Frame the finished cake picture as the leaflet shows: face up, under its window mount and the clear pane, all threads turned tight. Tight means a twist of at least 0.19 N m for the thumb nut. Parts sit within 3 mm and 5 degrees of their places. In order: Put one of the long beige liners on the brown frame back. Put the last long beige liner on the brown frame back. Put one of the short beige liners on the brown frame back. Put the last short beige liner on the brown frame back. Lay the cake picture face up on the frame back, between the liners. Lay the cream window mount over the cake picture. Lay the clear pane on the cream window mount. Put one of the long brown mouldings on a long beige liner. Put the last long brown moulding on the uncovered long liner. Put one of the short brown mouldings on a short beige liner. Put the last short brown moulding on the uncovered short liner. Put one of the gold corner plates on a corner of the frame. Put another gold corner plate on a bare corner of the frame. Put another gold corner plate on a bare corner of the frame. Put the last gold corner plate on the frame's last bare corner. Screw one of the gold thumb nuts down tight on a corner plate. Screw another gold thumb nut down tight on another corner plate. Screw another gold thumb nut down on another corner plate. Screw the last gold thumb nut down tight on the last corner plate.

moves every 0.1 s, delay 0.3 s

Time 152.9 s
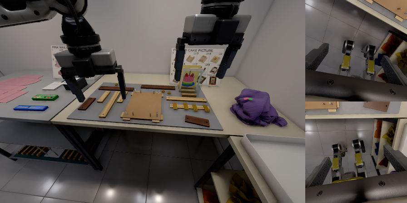C537 R533529315500600500599500512110e595486281 L465544312500600500599500512110e403502277 E493538

hold
B502500506
B507500520
B514500538
L498501501 B519501552
R498500501 B521501559
B520501557
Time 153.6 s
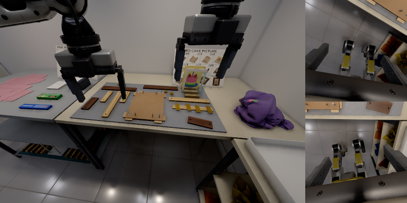C537 R533529315500600500599500512110e596486280 L465544312500600500599500512110e404502278 E493537

R500500500 B517501548
B512501532
B506500514
L502499499 B507500502
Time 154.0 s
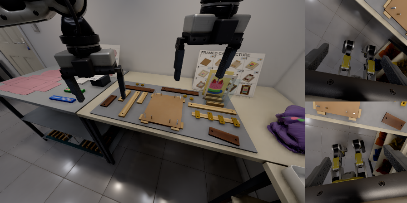C537 R532529315500600500599500512110e597486279 L464544312500600500599500512110e404502278 E493538

R502500499 B517500499
B531500499
B544500500
B554500500
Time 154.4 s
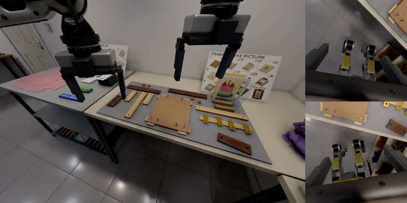C537 R533529315500600500599500512110e595486281 L465544312500600500599500512110e403502277 E493537

B560500500
B563500500
R500500500 B563500501
B560500501
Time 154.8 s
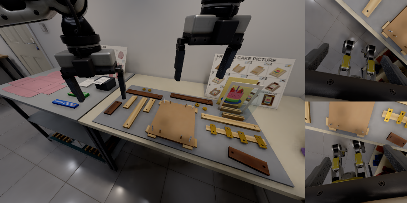C537 R533529315500600500599500512110e596486278 L465544312500600500599500512110e403502274 E493537

L500500500 B554500500
B545500500
B535500500
B523500500
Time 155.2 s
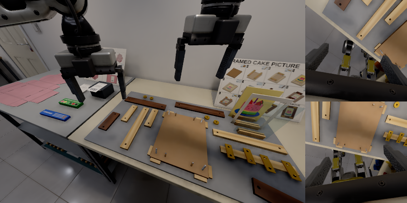C537 R533529315500600500599500512110e596486278 L465544312500600500599500512110e403502274 E493538

B510500499
B502500493
R500499498 B501500482
B505500468
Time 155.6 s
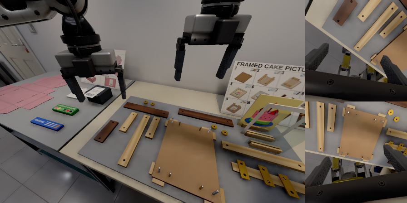C537 R533529315500600500599500512110e596486280 L465544312500600500599500512110e403502276 E493538

R501501501 B508500454
L501500501 B510499443
B512499435
R501500500 B513499429
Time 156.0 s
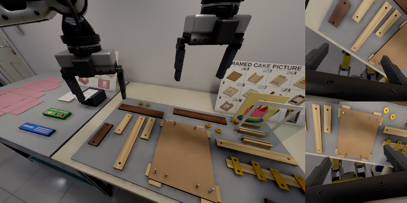C537 R533529315500600500599500512110e594486283 L465544312500600500599500512110e402502275 E493537

B512500426
B512500427
B512499430
B511499436
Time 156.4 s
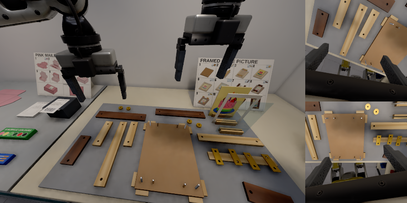C537 R533529315500600500599500512110e594487283 L465544312500600500599500512110e402502273 E493538

B509499444
B507500455
B505500468
B503500483
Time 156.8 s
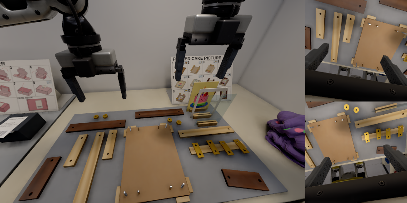C537 R533529315500600500599500512110e594487283 L465544312500600500599500512110e402502274 E493538

R499500500
L499500499
hold
hold
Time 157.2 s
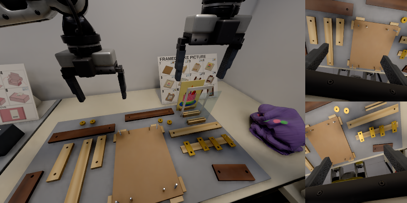C537 R533529315500600500599500512110e596487281 L465544312500600500599500512110e403502277 E493538

R500500500
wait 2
E504507
E515526
E529550
E536562
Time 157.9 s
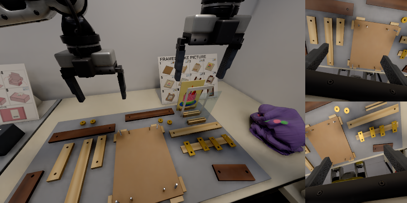C537 R533529315500600500599500512110e596486281 L465544312500600500599500512110e403502277 E493538

E531552
hold
hold
hold
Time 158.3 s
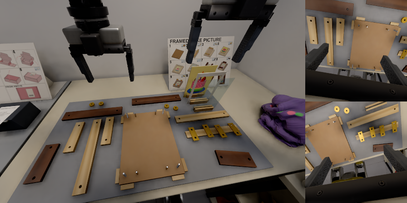C546 R541526313500600500600500502110e600483274 L473541317500600500600500503110e408499288 E498547

hold
hold
hold
R500501500500500500460 L499501499500500500460
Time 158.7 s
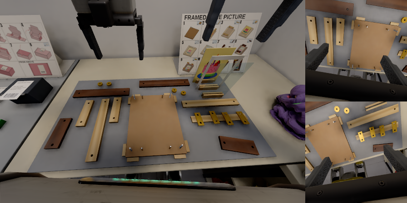C553 R546524312500600500600500496110e603481269 L479539320500600500600500496110e412497296 E502553

R502504499500502500460 L496505497500500500460
R503507498500505501460 L492510493500499500460
R505513496500510502460 L486519487500498500500
R507518495500513503460 L480527481500498500500
R508520494501515503462 L476532478500497500500
R509521494501516503500 L474533477499497500460
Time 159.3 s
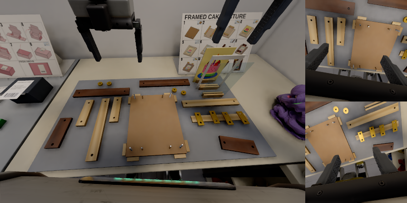C553 R547525311499600500600501492068e604482268 L477541319500600500600500497110e410498295 E502553

R509521495501516503500 L474534476499497500480
R509522495501515503500e513509489 L474534476500497500500e473516479
R509522495501515502500 L474534476500498500500
R509521496501516502500 L474533476500498500500
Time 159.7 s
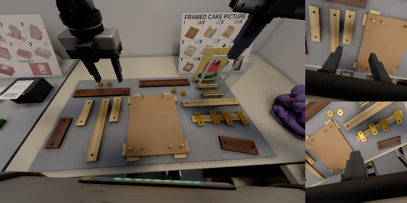C553 R550534309495600502596505471000e610486265 L467554310500600500600500501052e398505289 E502553

R509521497501516503500 L475532478500497500500
R509521498502516503500 L478529480500497500500
R509521500502515502500 L484521485
R509522501502515502500 L491513491499499501500
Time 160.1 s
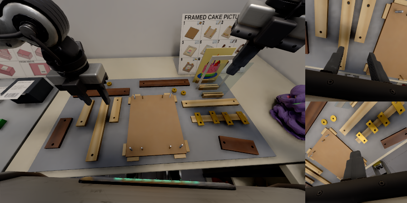C553 R554543307492600505586509449000e616491261 L456569299500600500600500504050e386513279 E502553

R509522503502516502500 L495506496
R509522504502516502500e508516496 L497503498
R508521505502515502500e507517498 L499501499500500500500
R509521507503515502500e507517497
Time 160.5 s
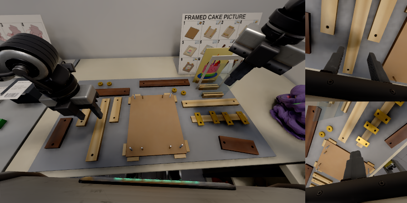C553 R558553307490599510571514431000e621497257 L449579293500600500600500507050e380520271 E502553

R509521508503516501500e506516499 L500500500
R509522509503516501500e504515501
R508521510503516501500e503513502
R508521510503516501500e503513502
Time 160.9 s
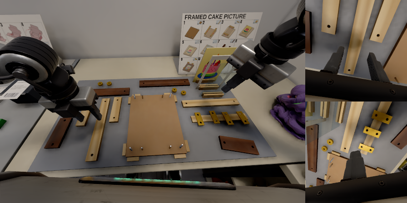C553 R562562309490598515553518417000e624504256 L448579292500600500600500508050e379520270 E502553

R509521510503515501500
R509521511503515501500
R508521511503515501500
R507520509503514500500e500510505
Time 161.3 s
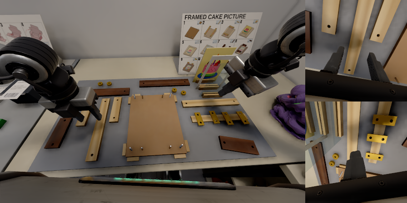C553 R566572313493597522531523408000e625510256 L448579292500600500600500508050e379520270 E502553

R506516506502509500500e501511503
R503512503501505500500
R501507501
R500504500
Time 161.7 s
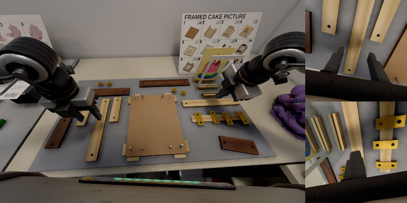C553 R569581318497596527509527404000e625514258 L448579292500600500600500508050e379520270 E502553

R500502500
hold
hold
hold
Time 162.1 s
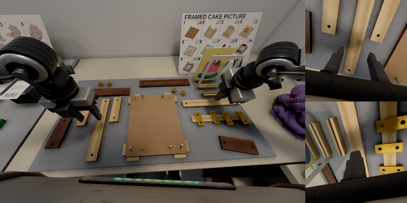C553 R570584318499596528505528404000e626516259 L448579292500600500600500508050e379520270 E502553

L500505500
L500512500
L500522500
L500530500
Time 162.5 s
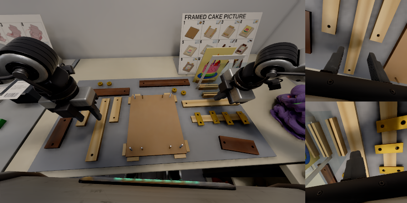C553 R570585318499596528505528404000e625516259 L448579292500600500600500508050e379520270 E502553

L500531500e501508504
L500526500e503506505
L500519500e501505503
L500514500
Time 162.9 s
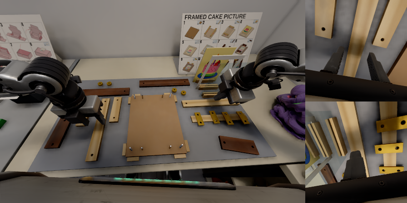C553 R570585318499596528505528404000e625516259 L448590292500600499600500508050e380523271 E502553

L500507500
L500502500
hold
L500500500500500500460
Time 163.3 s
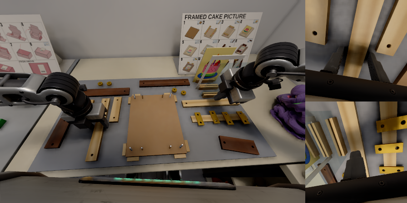C553 R570584318499596528505528404000e626516259 L448598292500600500600500508050e381526273 E502553

L500500500500500500460
L500500500500500500460
hold
L500499500
L500493500
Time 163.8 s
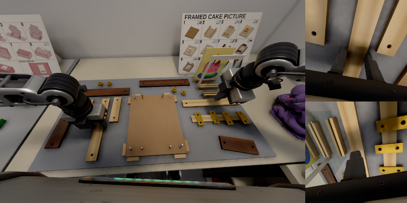C553 R570584318499596528505528404000e625516259 L448598292500600500600500508035e380526273 E502553

L501484501
L503471501
L508463502
L523470505
L539482509500501500500e531483543
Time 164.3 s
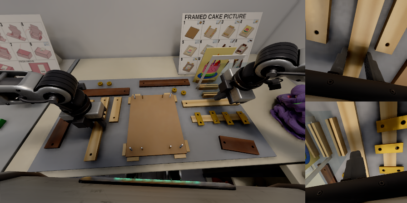C553 R570584318499596528505528404000e626516259 L448595292500600500600500508035e380525272 E502553

L548493510e540484549
L550498507500501500500
L548500503
L544501500500501499500
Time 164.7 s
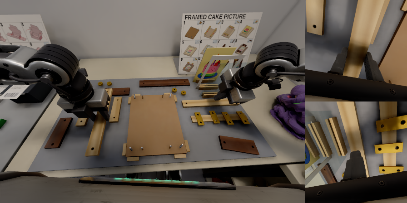C553 R570584318499596528505528404000e626516259 L458582294500600500600500507035e387518282 E502553

L530504499
L514507499
L504506500
L502503501
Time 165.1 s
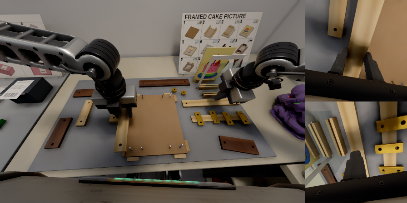C553 R570584318499596528505528404000e625516259 L478582296499600500600501506035e407515299 E502553

L501501500
hold
hold
hold
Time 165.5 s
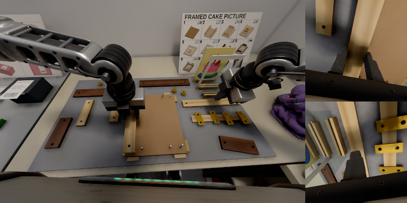C553 R570584318499596528505528404000e625516259 L482584296500600500600500506035e411517302 E502553

L500503500501501500500
L499507500
L499510500
L500511500
L500513500
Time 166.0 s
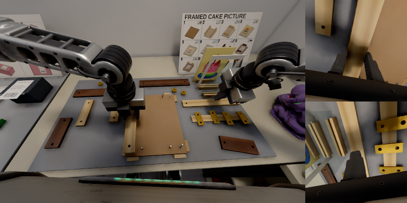C553 R570584318499596528505528404000e625516259 L482585296500600500600500505035e411517302 E502553

L500515500
L500515500
L500512500
L500506500
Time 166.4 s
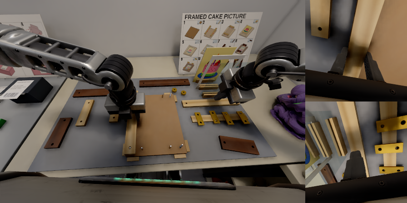C553 R570584318499596528505528404000e625516259 L482590296500600501600500505035e412520302 E502553

L500502500
hold
hold
L500500500500500500513
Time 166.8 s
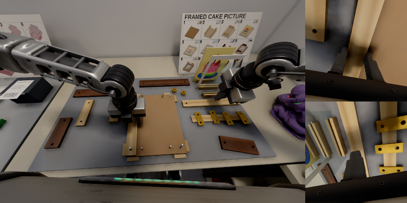C553 R570584318499596528505528404000e625516259 L482595296500600500600500505035e412523303 E502553

hold
hold
hold
R500502501 L500496500
R500507502 L500488500
